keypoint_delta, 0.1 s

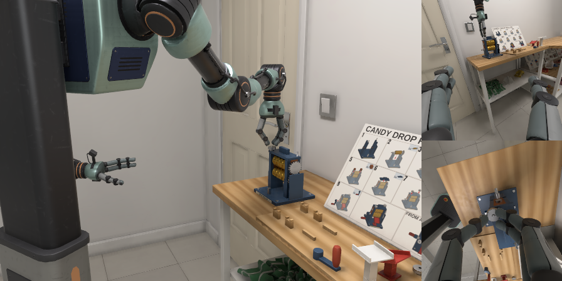R 210 301 1240, 1 100 0, 98 -1 21, 11, tips 0 -15 145, 12 14 147, -12 14 146. L -315 408 1245, 100 2 -9, -10 19 -98, 126, tips 0 75 145, 12 -74 147, -12 -74 147. Base. Camera 1339, 0 23 97, 100 2 0

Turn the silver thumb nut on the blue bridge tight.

R501500499503500483497500516t500500500i500500500m500500500 L500500500 B500500500
